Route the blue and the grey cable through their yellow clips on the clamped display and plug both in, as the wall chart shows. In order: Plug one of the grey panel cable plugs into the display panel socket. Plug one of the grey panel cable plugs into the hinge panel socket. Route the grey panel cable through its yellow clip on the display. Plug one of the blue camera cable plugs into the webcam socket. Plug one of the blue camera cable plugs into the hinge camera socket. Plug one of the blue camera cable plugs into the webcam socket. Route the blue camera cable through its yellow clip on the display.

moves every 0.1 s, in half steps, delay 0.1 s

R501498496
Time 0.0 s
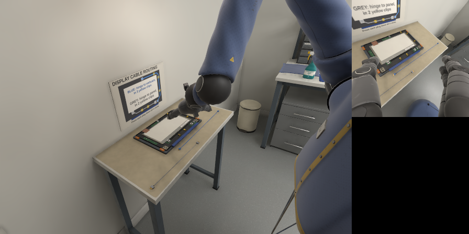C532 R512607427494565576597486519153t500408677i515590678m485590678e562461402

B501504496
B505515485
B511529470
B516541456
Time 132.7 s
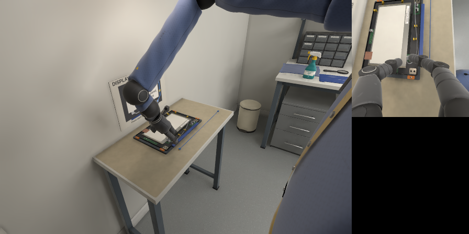C532 R484643435517585550582516445042t500468676i515505674m485560678e526493439

R505496498505466487500
R505500498505468487500
R506502496503468486500e489494489
R508504497503468486500
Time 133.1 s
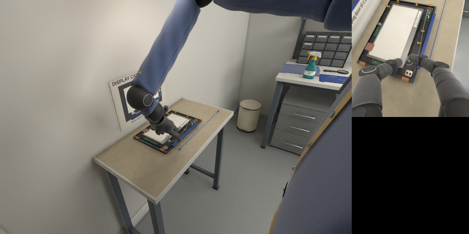C532 R485643436512582557594509467042t500468676i515505674m485560678e523491437

R507504498504466489500
R507506498504466489500
R507504498505468487500
R505504498505468487500
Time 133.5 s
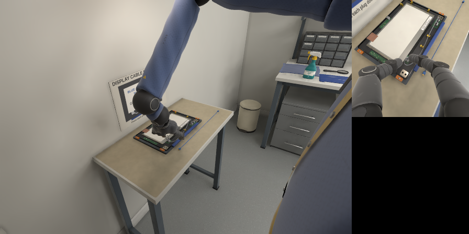C532 R486644436505579561600501491042t500468676i515505674m485560678e521490435

R505504498502468488500
R507504498502466488500
R507504498505466487500e510514513
R508504497505468487500e522526526
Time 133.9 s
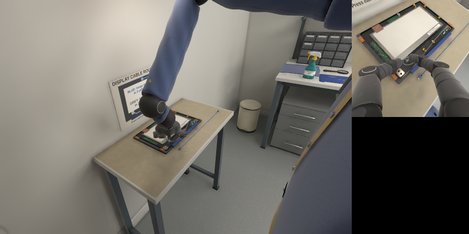C532 R487646436497578563599492514042t500468676i515505674m485560678e521490434

R507504498504470489500
R506504500504474491500
R503502497502482494500
R501500496501488496500
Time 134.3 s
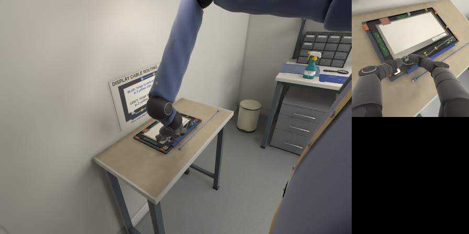C532 R488647436490576564592483535042t500468676i515505674m485560678e523493437

hold
hold
hold
R493508495
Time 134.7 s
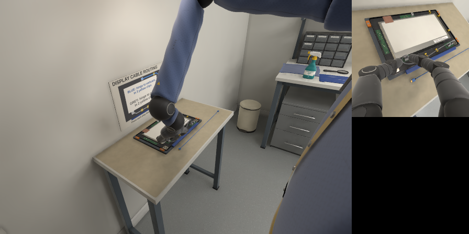C532 R489648436488576564590481540042t500468676i515505674m485560678e523493437

R488520493e509540514
R488526493e515554521
R493524495e514550518
R493520497e509532510
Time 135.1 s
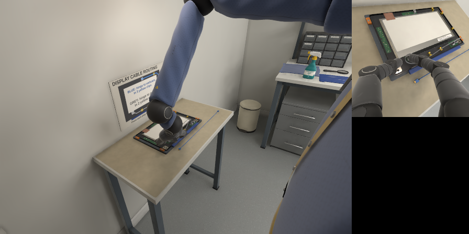C532 R487652436488576564590481539042t500468676i515505674m485560678e525499439

R494516498
R496512500
R498510499
hold
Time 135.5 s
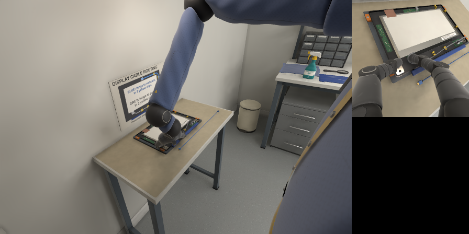C532 R485656436488576564590481539042t500468676i515505674m485560678e525504440

R501502498
hold
Rt500498501
hold
Rt500497502
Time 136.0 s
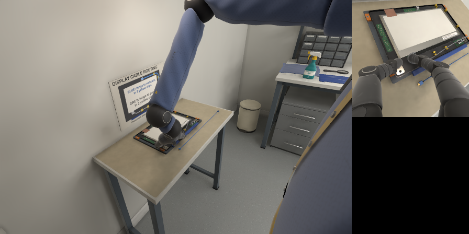C532 R485656436488576564590481540041t500469676i515505674m485560678e525504440

hold
Rt500496502
Rt500495501
R501498498
R501496498t500495500
hold
R499496497t500498499
Rt500501498
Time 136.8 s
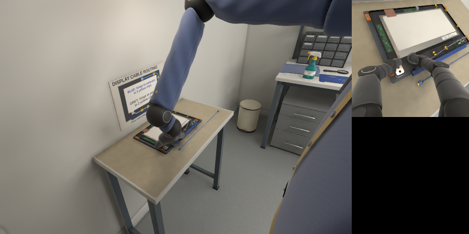C532 R485656436488576564590481540045t500466677i515505674m485560678e525504440

Rt500503499
Rt500510500
Rt500515502
Rt500515501
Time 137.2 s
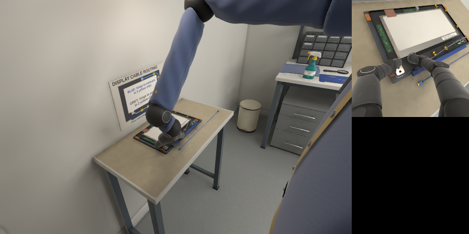C532 R485656436488576564590481539042t500468676i515505674m485560678e525504440

Rt500517499
hold
hold
hold
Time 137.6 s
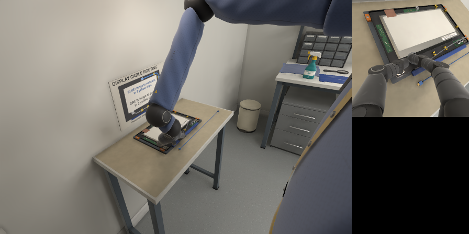C532 R485656436488576564590481539023t500487676i515505674m485560678e525504440

hold
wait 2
R501490496
R500484494
R500480494
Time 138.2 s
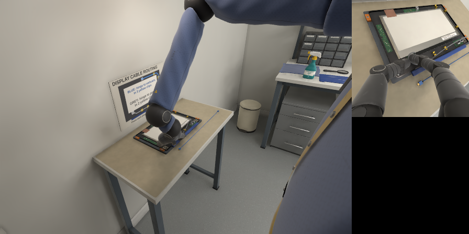C532 R485655436488576564590481539022t500489676i515505674m485560678e525503440

R500478494
R500480496
R500482496
R500486496
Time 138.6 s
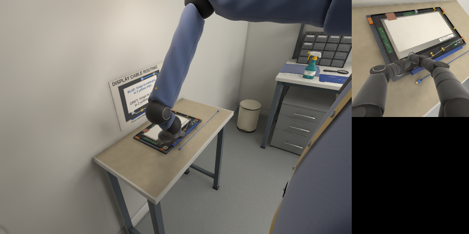C532 R485652436488576564590481539022t500489676i515505675m485560678e525501440

hold
hold
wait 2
R500494494
R499492491
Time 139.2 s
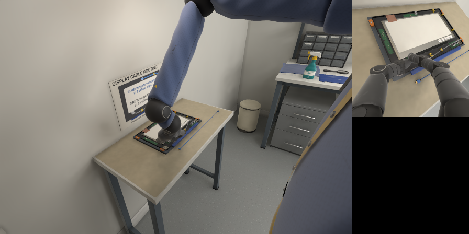C532 R485650435488576564590481539022t500489676i515505675m485560678e525500440

R497490490
R499492491
R498492493
R498494493
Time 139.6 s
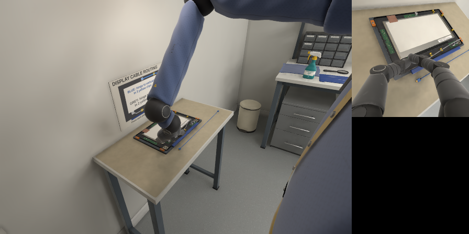C532 R485649434488576564590481540022t500489676i515505675m485560678e525499439

R498494493
hold
hold
hold
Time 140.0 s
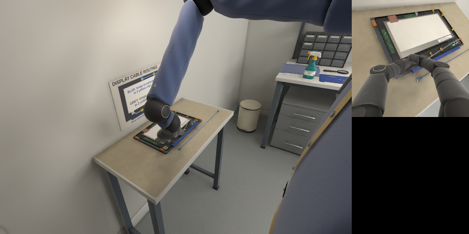C532 R485648433488576564590481539022t500489676i515506675m485560678e524499439

hold
R497500501
R494506504
R493508506
R494508504
R494508504
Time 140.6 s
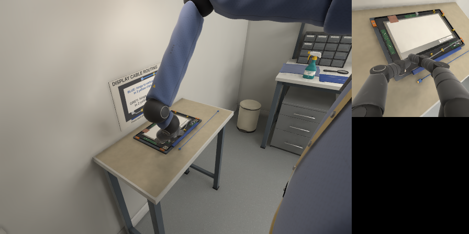C532 R484650435488576564590481539022t500489676i515506675m485560678e525500439

R494506504
R495502502
R498500499
hold
